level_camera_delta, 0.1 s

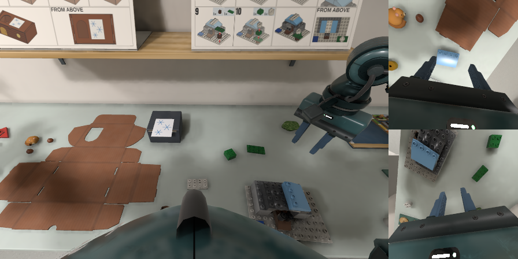R 290 305 247, 1 100 1, -63 0 78, 35. L -669 388 200, 26 96 7, 28 0 -96, 78. Base. Head 0 46. Camera 462, 0 72 70, 100 0 0

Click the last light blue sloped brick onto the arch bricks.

R500500500 L492520499499497499500 B500500500
